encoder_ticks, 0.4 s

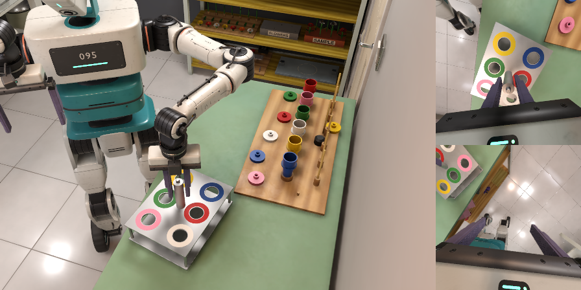R joints 130 41 -95 113 -54 98 -107, 341 -150 317, 0 0 -100, 0 -100 0, 128. L joints 96 37 -92 87 95 -92 -139, 516 195 144, 0 0 -100, 16 99 0, 36. Torso joints 399. Base. Camera 1232 155 1055, -68 14 -72, 21 98 -1
3530,2512,967,3330,1439,3162,832,128,3140,2467,1005,3036,3125,998,464,36,399,0,0,2048

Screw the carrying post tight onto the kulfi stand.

3532,2511,968,3328,1441,3165,832,128,3144,2467,1003,3035,3129,997,762,36,397,0,0,2048
